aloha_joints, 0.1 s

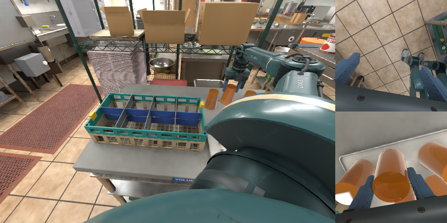R joints 70 90 -77 48 -85 85 8, 282 -755 121, 1 0 -100, -77 -64 0, 59. L joints 109 83 -91 106 -82 107 -155, 374 433 257, 0 0 -100, 0 -100 0, 110. Torso joints 432. Base. Head -45 42. Camera 89 -59 517, 53 -52 -67, -70 -71 0
[1.901, 1.445, -1.581, 1.855, -1.438, 1.863, -2.712, 1.00, 1.228, 1.563, -1.342, 0.829, -1.492, 1.477, 0.134, 0.53, 0.432, 0.000, 0.000, 0.000, -0.781, 0.732]

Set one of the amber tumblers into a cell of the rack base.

[1.900, 1.446, -1.581, 1.854, -1.438, 1.862, -2.712, 1.00, 1.323, 1.568, -1.228, 0.841, -1.631, 1.635, 0.142, 0.48, 0.432, 0.000, 0.000, 0.000, -0.781, 0.732]
